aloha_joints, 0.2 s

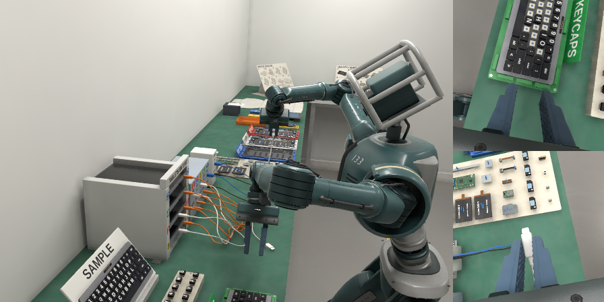R joints 148 59 -136 110 -91 107 -59, 406 -429 1082, 4 -56 -83, -100 -7 0, 11. L joints 113 40 -115 121 -86 102 -12, 371 244 943, -1 50 -86, 100 3 0, 28. Torso joints 341. Base. Camera 249 1227 1544, 19 -93 -31, -98 -22 4
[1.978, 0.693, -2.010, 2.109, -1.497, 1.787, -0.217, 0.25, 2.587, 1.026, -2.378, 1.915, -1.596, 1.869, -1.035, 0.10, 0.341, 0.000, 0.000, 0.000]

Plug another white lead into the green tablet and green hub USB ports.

[1.967, 0.687, -2.013, 2.095, -1.481, 1.786, -0.172, 0.25, 2.534, 1.165, -2.345, 1.918, -1.682, 1.890, -1.076, 0.00, 0.341, 0.000, 0.000, 0.000]
